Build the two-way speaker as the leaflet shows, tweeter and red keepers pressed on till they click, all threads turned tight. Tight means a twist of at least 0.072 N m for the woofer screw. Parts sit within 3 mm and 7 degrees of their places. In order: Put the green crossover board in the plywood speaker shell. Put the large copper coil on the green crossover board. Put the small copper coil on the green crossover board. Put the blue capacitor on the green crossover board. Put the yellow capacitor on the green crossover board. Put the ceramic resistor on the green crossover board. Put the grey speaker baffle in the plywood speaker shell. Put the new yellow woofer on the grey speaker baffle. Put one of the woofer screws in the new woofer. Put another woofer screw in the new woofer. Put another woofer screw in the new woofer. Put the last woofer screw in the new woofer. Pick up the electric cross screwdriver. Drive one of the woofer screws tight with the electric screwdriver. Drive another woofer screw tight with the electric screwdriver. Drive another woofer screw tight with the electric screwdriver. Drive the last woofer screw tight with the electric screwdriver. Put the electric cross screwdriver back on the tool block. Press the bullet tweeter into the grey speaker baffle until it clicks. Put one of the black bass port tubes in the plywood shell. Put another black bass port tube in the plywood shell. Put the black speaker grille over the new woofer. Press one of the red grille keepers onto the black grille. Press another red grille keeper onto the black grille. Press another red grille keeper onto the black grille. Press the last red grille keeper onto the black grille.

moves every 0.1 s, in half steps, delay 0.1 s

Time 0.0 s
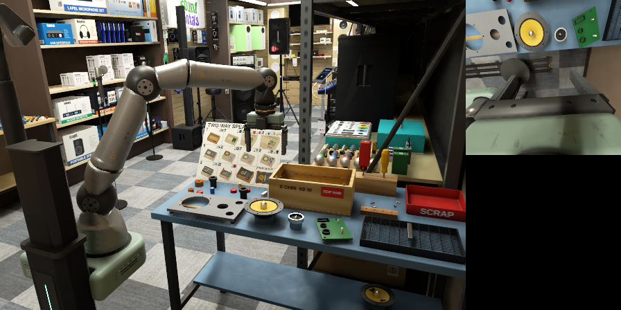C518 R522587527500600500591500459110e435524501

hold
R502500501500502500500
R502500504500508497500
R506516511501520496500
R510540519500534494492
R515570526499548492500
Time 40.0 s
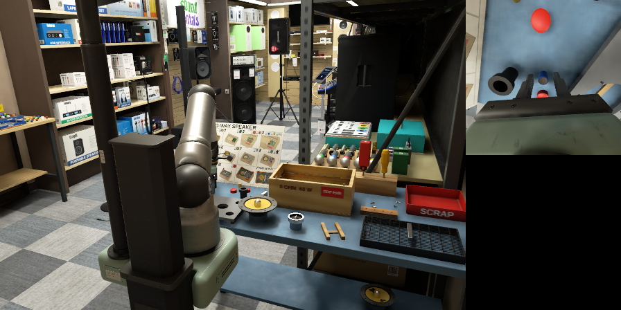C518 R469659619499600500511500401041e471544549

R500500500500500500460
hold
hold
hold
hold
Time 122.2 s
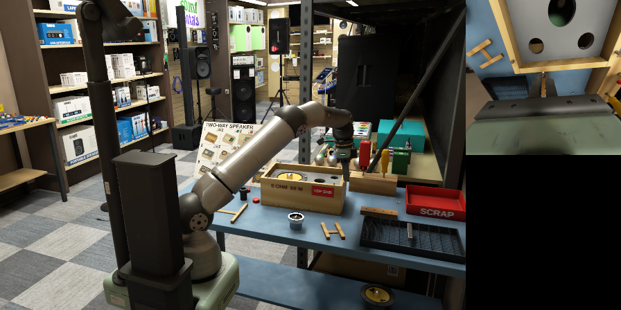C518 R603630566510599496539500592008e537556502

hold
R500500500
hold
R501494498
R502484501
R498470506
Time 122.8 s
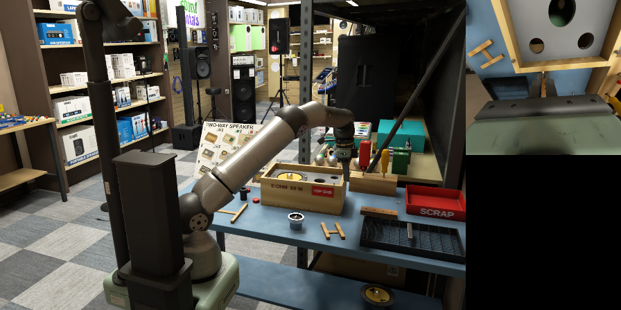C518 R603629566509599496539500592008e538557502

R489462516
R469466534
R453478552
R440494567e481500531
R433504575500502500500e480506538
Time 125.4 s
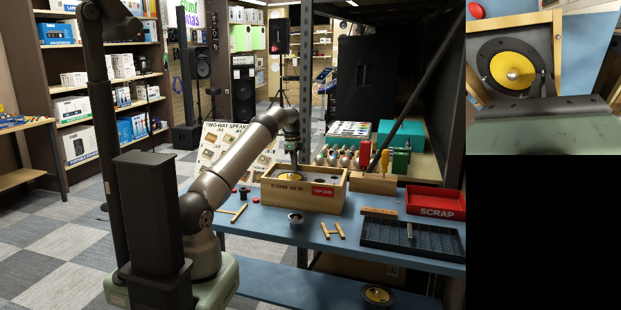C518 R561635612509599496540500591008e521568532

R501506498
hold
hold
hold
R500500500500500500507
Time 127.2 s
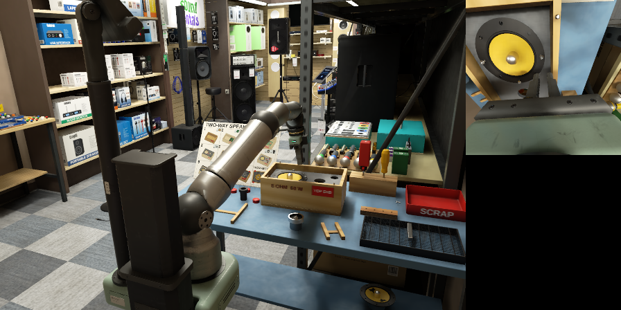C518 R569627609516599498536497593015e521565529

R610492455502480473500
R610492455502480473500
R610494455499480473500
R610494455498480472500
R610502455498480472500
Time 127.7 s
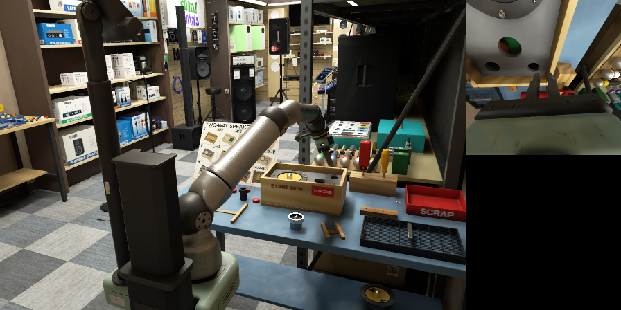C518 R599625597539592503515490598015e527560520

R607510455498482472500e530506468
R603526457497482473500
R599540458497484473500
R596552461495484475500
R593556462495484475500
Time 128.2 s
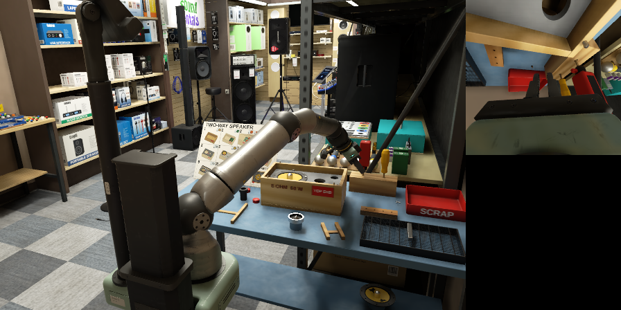C518 R628631585560579509496492600015e535563513

R593556462494486474500
R588554465495488475500
R579554473496490480500
R567552481497494485500
R549548495
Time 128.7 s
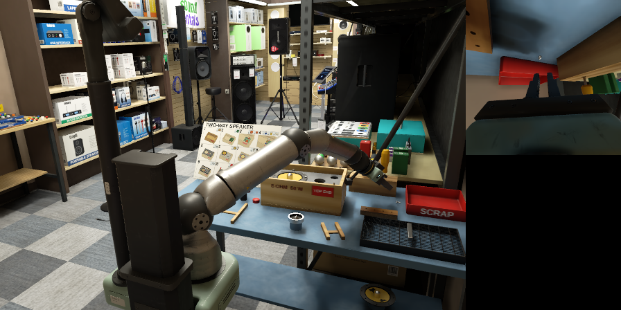C518 R651646576574566513483499599015e543576512

R534542503500498497500
R521530503
R513520500
R506510502
hold
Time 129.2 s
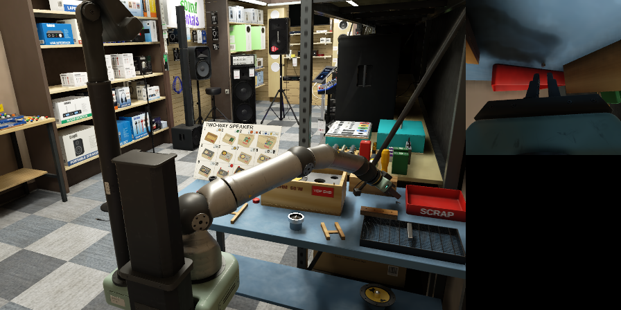C518 R659655576575564514482500598015e546591513

R500500500
hold
hold
R503506503500504497500
R505514504
R506522505500504497500
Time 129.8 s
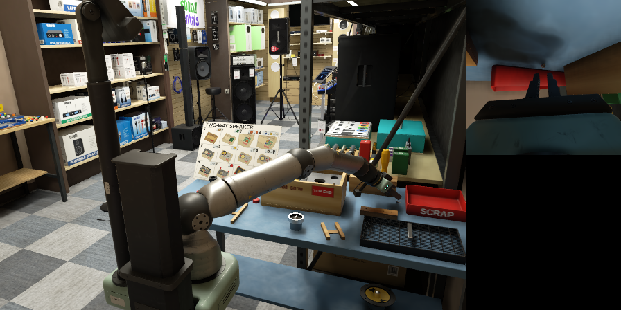C518 R659656576576563512484500599015e546593514

R507522501500506497500
R504520501
R502512501
hold
hold
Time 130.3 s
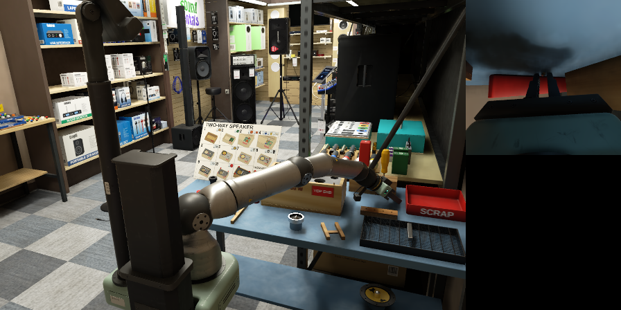C518 R660660577577562510486500599015e546601516

R500500500500500500497
hold
hold
R501500498500500500497
hold
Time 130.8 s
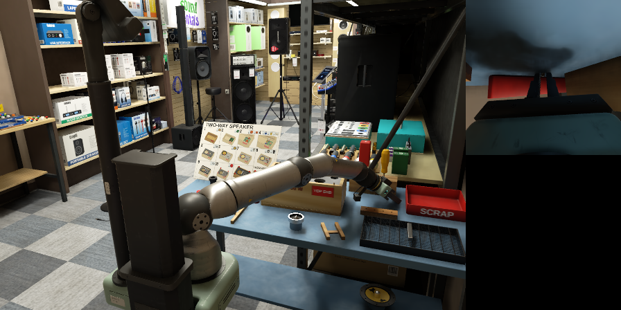C518 R660660577577562510486500599009e546601516

R500500500500500500497
hold
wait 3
R500494500
R498484499
R493466499
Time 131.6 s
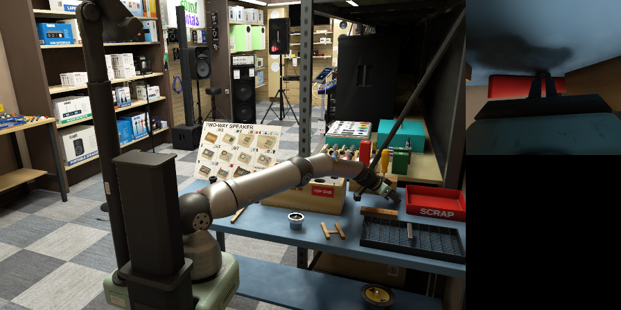C518 R660660577577562510486500599008e546601516

R489448498
R483430498
R479418500500500503500
R468412504502502507500
R455416509502504510500
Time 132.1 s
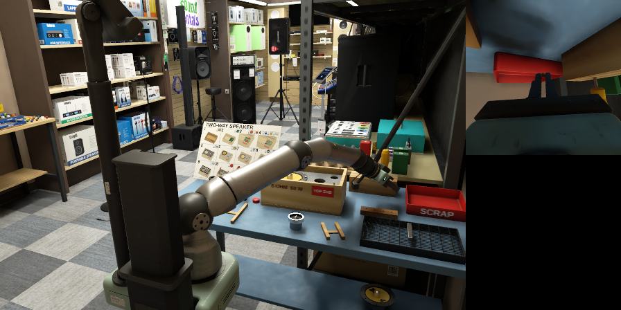C518 R657644576577563511486500599008e544584514

R435426518504506514500e476426488
R417438523506506518500e473426485
R407444523506508521500
R403450525506510521500
R399458529505510522500
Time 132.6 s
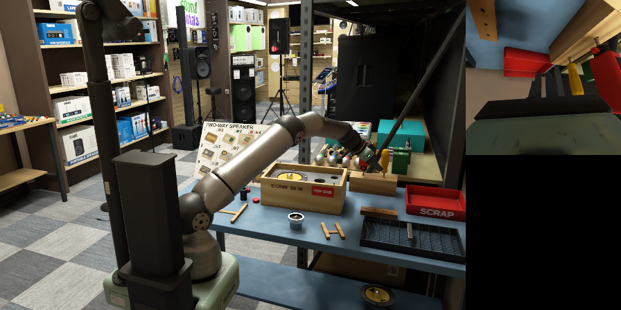C518 R638625581569572509492495600008e537563511

R396466529505510522500
R393476527503510524500
R389486528503510524500
R387496530505512525500
R387500530505514525500
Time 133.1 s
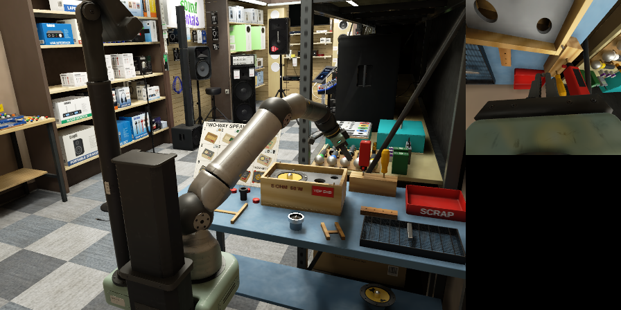C518 R609616588553584507503490599008e527551511

R387502530502512525500
R385502530502512525500e481488507
R386502529502514525500
R387500527500514524500
R386502532500512524500
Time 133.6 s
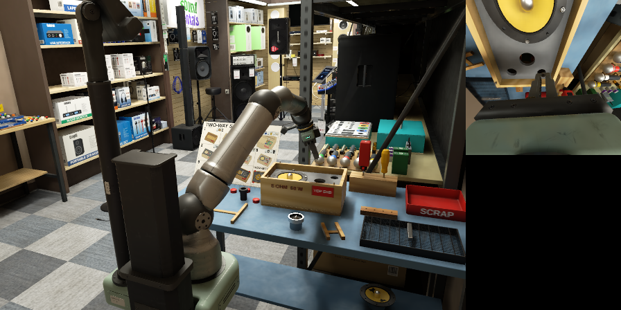C518 R578616596534594505517489598008e520545512

R385500530500512524500
R386498529500514524500
R389500528499514523500
R392504528499514523500
R398510526497512521500
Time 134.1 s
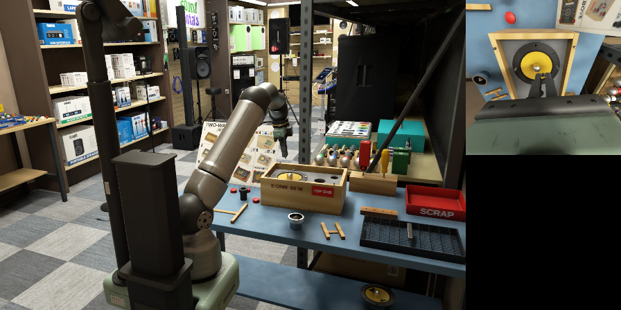C518 R546616604513599502531494595008e513544517

R423528519498508517500
R451548514499506510500
R480556504499504504500
R498554499498500499500
R512536495497500492500e506512508
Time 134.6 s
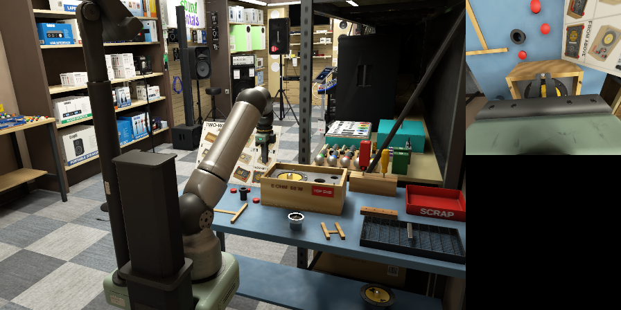C518 R528625608501600500539500592008e511546522

R515516495493500486500
R515504495493500484500
R511500496495500485500
hold
hold
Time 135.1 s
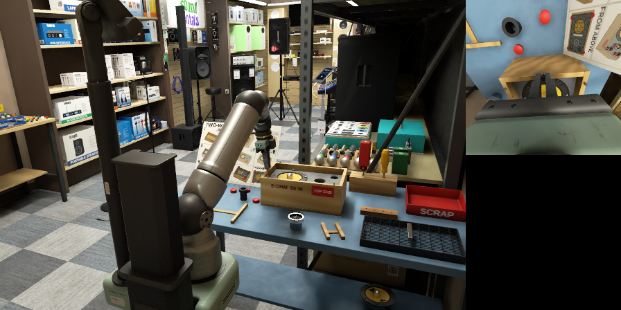C518 R531630607512599495539500592008e509547524

R501494498
R501488498
R504474498
R510466495
R520472488500502500500
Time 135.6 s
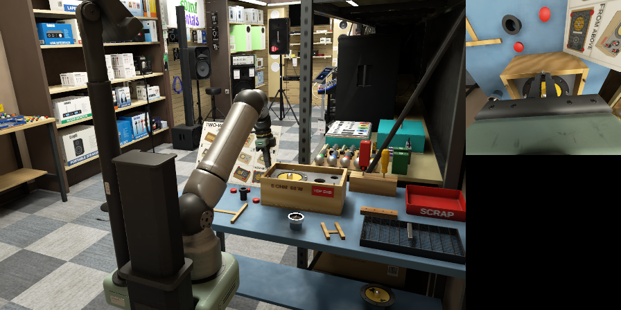C518 R532627607513599495539500592008e509546523

R531492485
R531518485500502500500
R523538488500502500500
R512538492
R504526498
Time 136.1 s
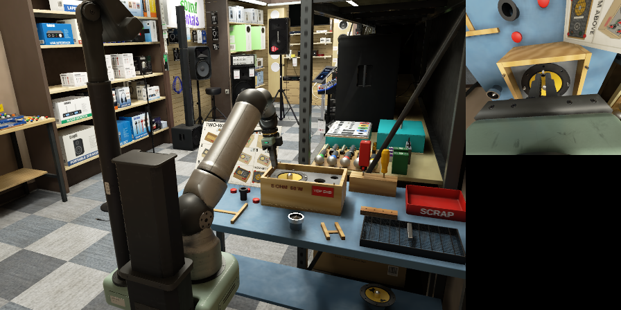C518 R539627603513599495540500591008e511546521

R500512500
hold
hold
hold
R502502501
R502506501
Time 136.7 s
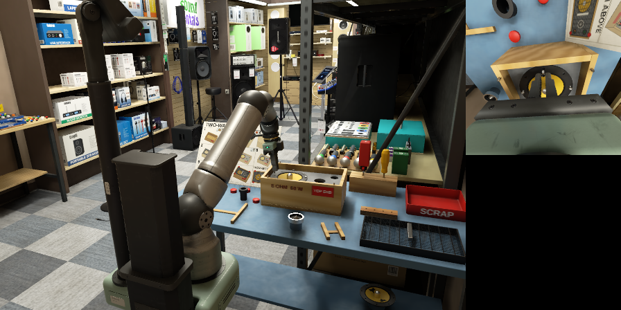C518 R539631603513599495541500591008e512547522

R502512501
R502514501
R502514501
R500512500
R500510500
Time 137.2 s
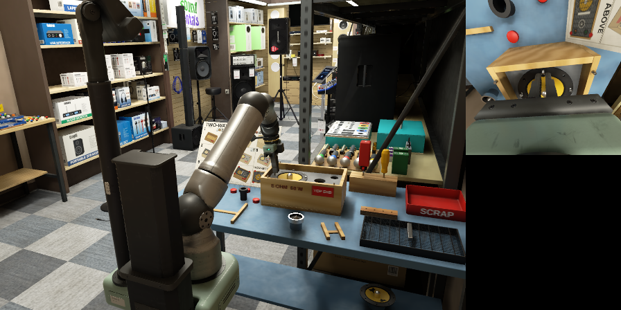C518 R540634603513599494541500591008e513548522

R500506500
hold
hold
R500500500500500500507
hold
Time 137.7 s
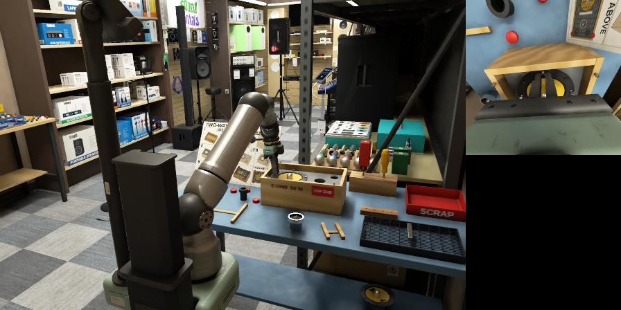C518 R540635603513599494540500591008e513549523

hold
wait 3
R500496500
R500484500e503486500
R500468500e503470500
R500454500e500460500
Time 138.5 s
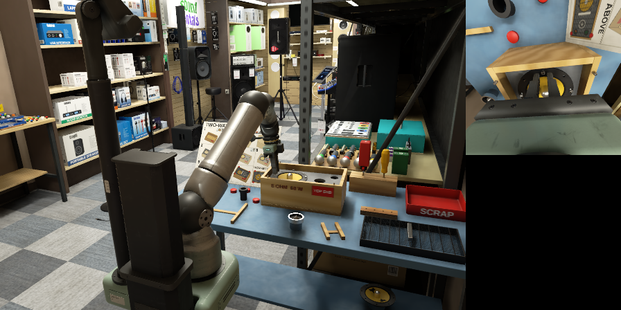C518 R540633603513599494540500591015e513548523

R499452502e498458499
R499456502e499460502
R500464500e500462503
R500464500e502462501
R500462500e502460501
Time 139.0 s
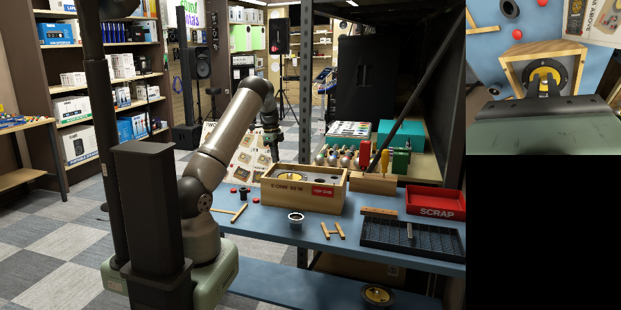C518 R540621603513599494540500591015e513536522

R500468500e502462501
R500484500e502476504
hold
hold
hold
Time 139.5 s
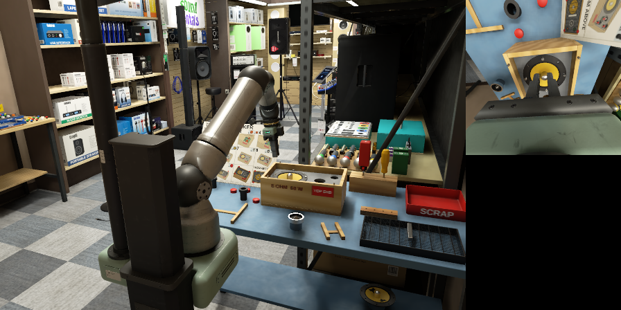C518 R540616603513599494540500591015e513529523

hold
R517500499504508498507
R535502499511518496514
R562506498522532493500
R586508498532546490508
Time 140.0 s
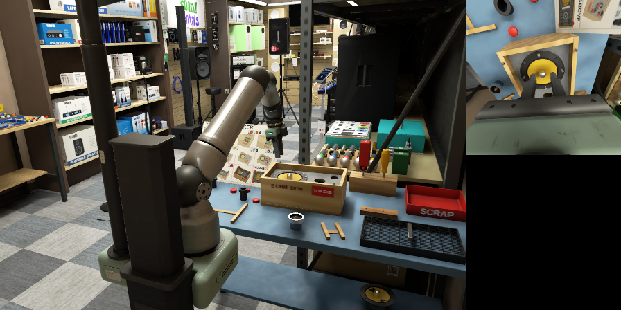C518 R545616603515599499549494587029e514529522

R603510496538554493500
R609508499541556495507
R610508497544554498500
R612508496545554499507
R612508496546554505500
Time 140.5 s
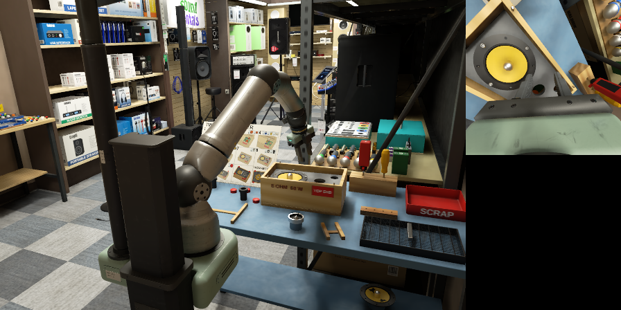C518 R574618603525593525583466544051e520527515

R609508499547552506511
R610506497548550509500
R610506497549548513500
R612508496552546516500
R609508496553544519500
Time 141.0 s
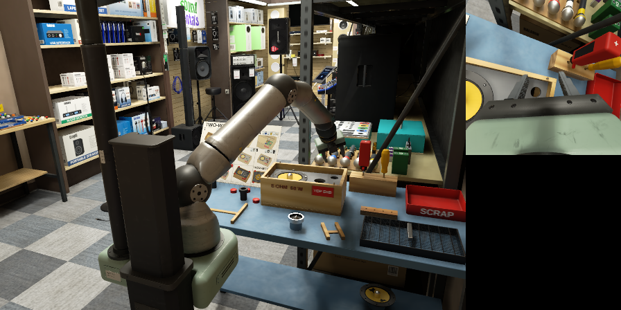C518 R604620602535579550594469484062e531534509

R603510496550540519500
R593514498545534518500
R568514498535524514500
R542512497523514510500
R521506500513506503500
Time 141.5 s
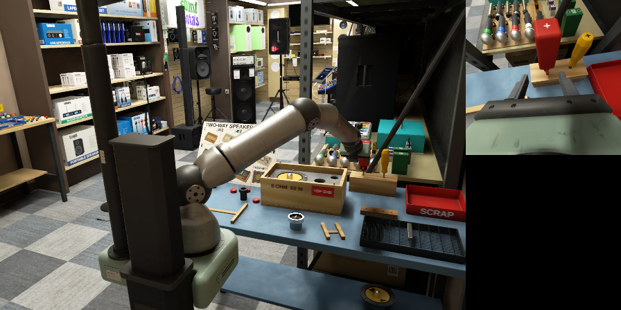C518 R628624601542563566586497448062e546551501

hold
hold
hold
R503504505
R505508512
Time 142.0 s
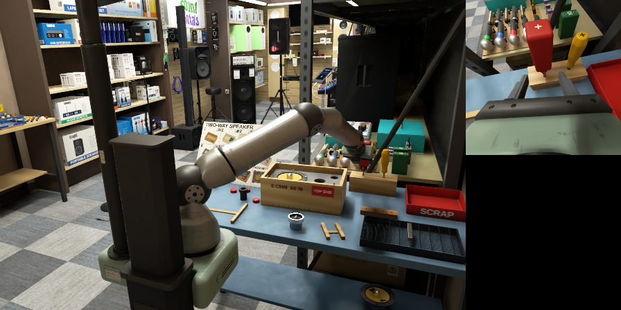C518 R630624601542561567585500447062e549554499

R512516520499498502500
R515522526
R518520531
R520516533
R520514533
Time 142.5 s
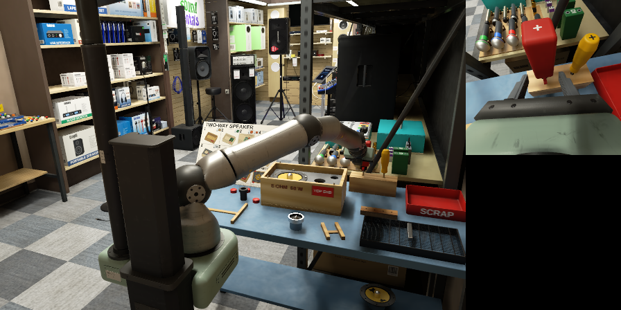C518 R633628608541561567585500448062e549564505

R518514528
R513510522
R510506513
R505502507
hold
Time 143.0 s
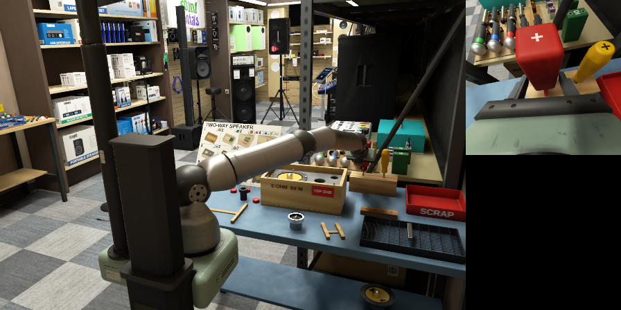C518 R637631614541561567585500448062e547578514

hold
R500500500500500500460
R500500500500500500460
R500500500500500500460
R500500500500500500490
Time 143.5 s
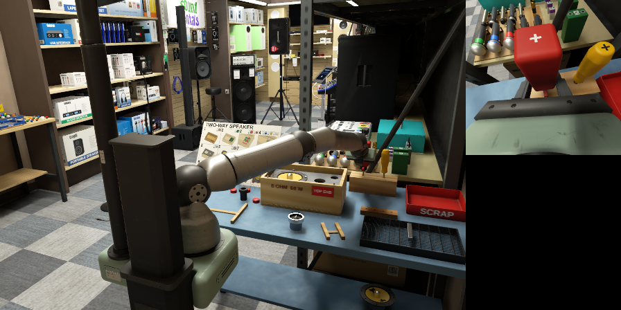C518 R637631614541561567585500448044e547579515

R500500500500500500490
R500500500500500500490
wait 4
R500492500
R500478500
R500456500
R500440500
R500432500
R498430499
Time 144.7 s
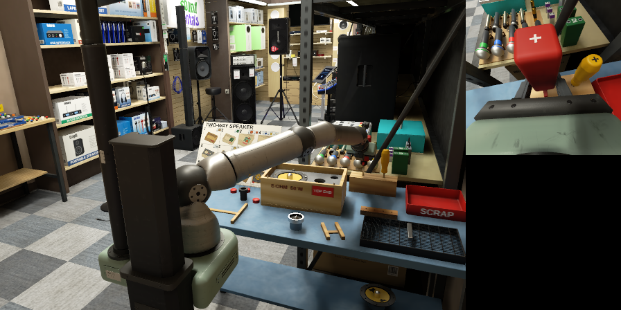C518 R637624614541562567585500448044e546574514

R491434498
R484440494500496500500
R466442487499492502500
R446444480499488502500
R430444477497484500500
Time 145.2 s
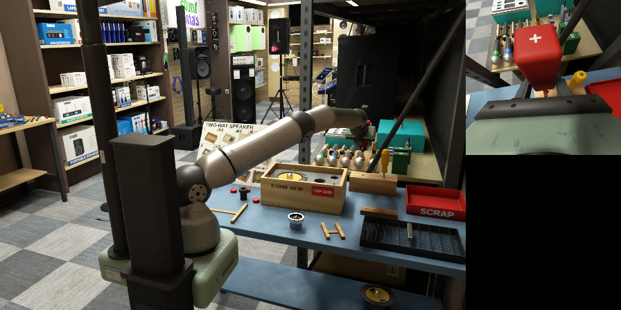C518 R633607612539562568587500450044e545560510

R424446475496482502500
R418454472496482502500
R414466471497482503500
R411480471497480503500
R408492469499478502500e492458435
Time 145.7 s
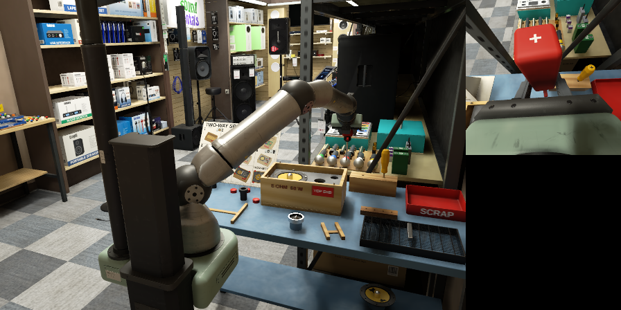C518 R612594605528564571593499464044e541536494

R407498468499478502500e493466434
R407502468499478502500
R405502469500478500500
R405502469502478501500
R405502469503478503500
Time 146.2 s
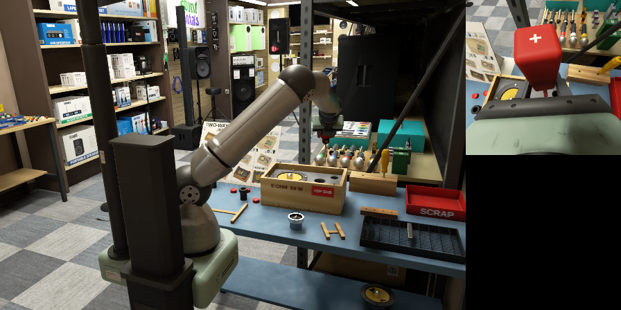C518 R587594596513565575599499483044e538526477

R405504469503478503500
R405502466503478500500
R407502468503478500500
R411506471504480501500
R418512472506482502500
